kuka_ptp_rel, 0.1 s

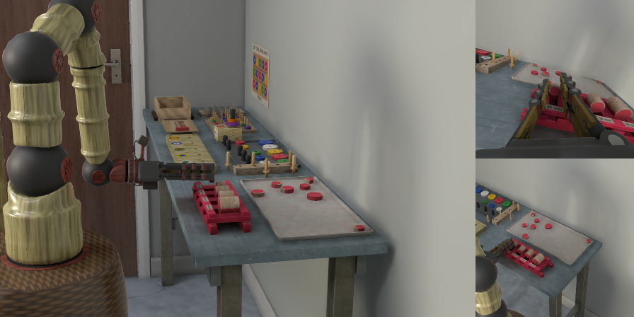R joints -51 1 57 114 -111 84 -25, 496 164 81, 95 -30 -6, -27 -91 31, 22. Torso joints 85. Base. Camera -275 -1408 600, 47 84 -27, 88 -48 1

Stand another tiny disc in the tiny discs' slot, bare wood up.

PTP_REL {A1 -0.01, A2 0.48, A3 0.23, A4 -0.40, A5 -0.01, A6 0.12, A7 0.29}
GRIP(16.3)
